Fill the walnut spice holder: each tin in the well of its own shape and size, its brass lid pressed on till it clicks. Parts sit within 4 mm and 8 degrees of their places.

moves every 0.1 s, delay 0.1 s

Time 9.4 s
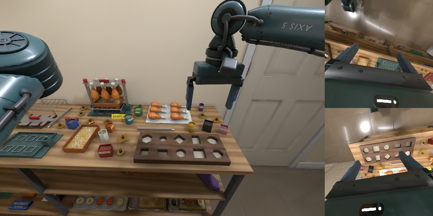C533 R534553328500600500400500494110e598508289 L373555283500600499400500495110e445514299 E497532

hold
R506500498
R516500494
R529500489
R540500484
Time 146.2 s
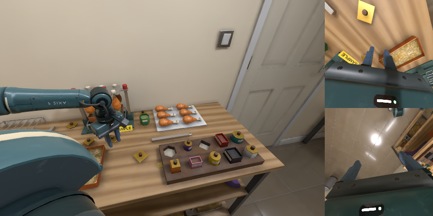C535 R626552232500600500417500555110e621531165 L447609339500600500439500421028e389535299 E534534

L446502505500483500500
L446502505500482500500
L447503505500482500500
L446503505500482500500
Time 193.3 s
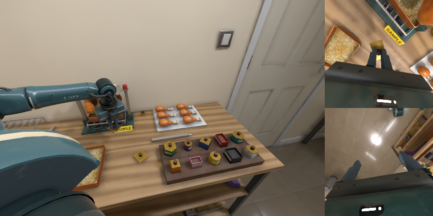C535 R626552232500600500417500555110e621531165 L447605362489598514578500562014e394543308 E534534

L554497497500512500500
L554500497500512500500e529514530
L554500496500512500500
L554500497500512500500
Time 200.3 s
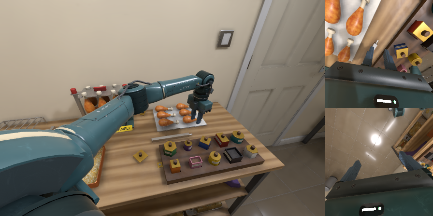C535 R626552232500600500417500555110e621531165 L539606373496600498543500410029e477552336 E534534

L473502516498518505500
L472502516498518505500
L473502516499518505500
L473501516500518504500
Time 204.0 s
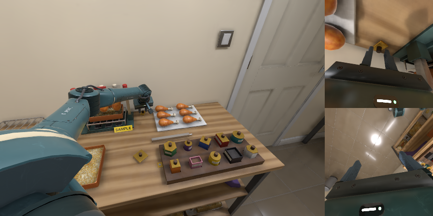C535 R626552232500600500417500555110e621531165 L468626421483588544406500466032e438556336 E534534

hold
L501500500500500499468
hold
L500501500
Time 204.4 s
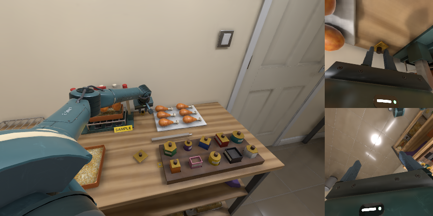C535 R626552232500600500417500555110e621531165 L468627421484588544406500466024e438556336 E534534

hold
hold
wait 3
L500491498
L502480495
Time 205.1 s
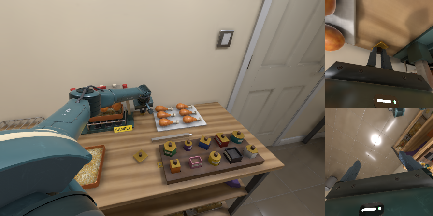C535 R626552232500600500417500555110e621531165 L468626421484588544406500466013e438557336 E534534

L504465491
L506457487500501500500
L510456481500504500500
L516464474500508500500
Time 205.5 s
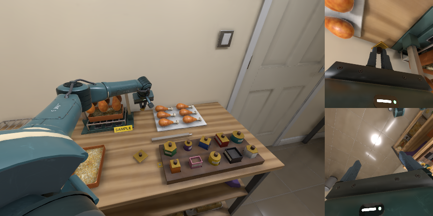C535 R626552232500600500417500555110e621531165 L471609415485588545405501468013e430549334 E534534

L523478466499511501500
L528490461499514501500
L531497458500516500500
L532500456500517500500
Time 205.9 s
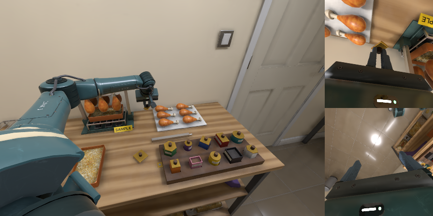C535 R626552232500600500417500555110e621531165 L480603402492588547401500484013e425547332 E534534

L532502456499517500500
L533502456499517500500
L532501457499517500500e499497500
L532501456499517500500
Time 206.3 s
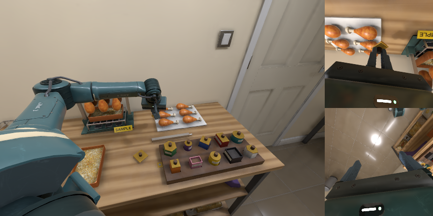C535 R626552232500600500417500555110e621531165 L493603383504588547400500508013e422547331 E534534

L532500455500517500500
L532501455500517500500
L532501456500517500500
L533501455499518500500
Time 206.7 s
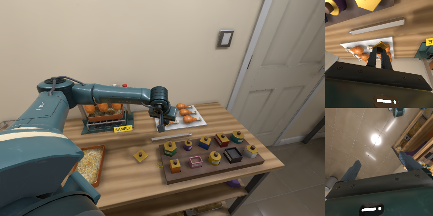C535 R626552232500600500417500555110e621531165 L507603365515588545405500532013e424547332 E534534

L532500456499517500500
L531500456499517500500
L531501456500517499500
L532501455500517499500e526499508
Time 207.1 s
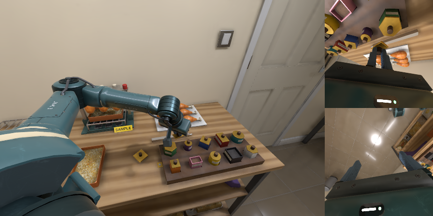C535 R626552232500600500417500555110e621531165 L520603346525588539416500555013e431548335 E534534

L531500457500516500500e529499508
L527500461500515500500
L521501470499512500500
L514501480499508500500
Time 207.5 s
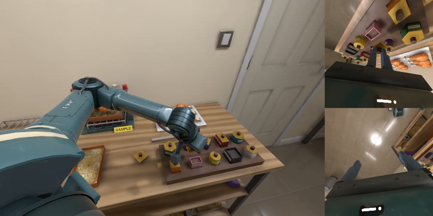C535 R626552232500600500417500555110e621531165 L532604329534588533431500572013e443549338 E534534

L507500490
hold
L500499500
hold
hold
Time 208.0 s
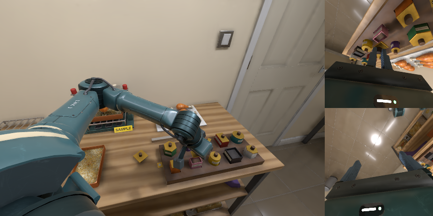C535 R626552232500600500417500555110e621531165 L535604325535588530434500575013e447549338 E534534

hold
L501509500501500499500
L501517500
L500521499
L500519500
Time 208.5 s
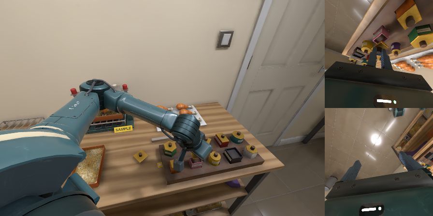C535 R626552232500600500417500555110e621531165 L535607325536588531434500575013e447551338 E534534

L501516500
L501515501
L501515502
L502518503
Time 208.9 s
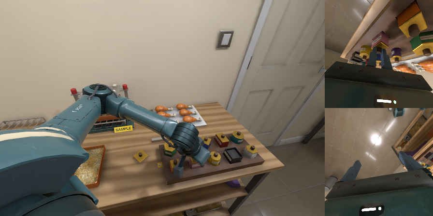C535 R626552232500600500417500555110e621531165 L536613325537587532435500576014e448555338 E534534

L502519503499500501500
hold
hold
hold
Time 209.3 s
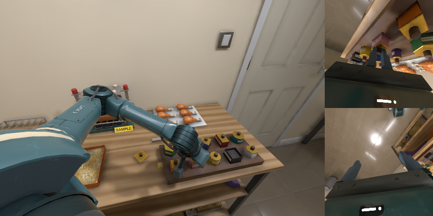C535 R626552232500600500417500555110e621531165 L536614325538587532435500576014e448556338 E534534

L501509502
L501503501
L500499501
L500496500
hold
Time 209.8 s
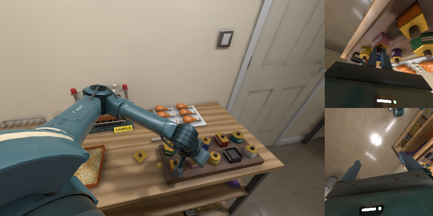C535 R626552232500600500417500555110e621531165 L536614325537588531435500576014e447555338 E534534

hold
hold
L500503500
L500506500500500500515
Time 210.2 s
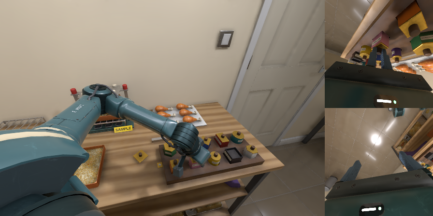C535 R626552232500600500417500555110e621531165 L536614325537588531435500576014e448555338 E534534

L500504500
L500500500
hold
L499499500
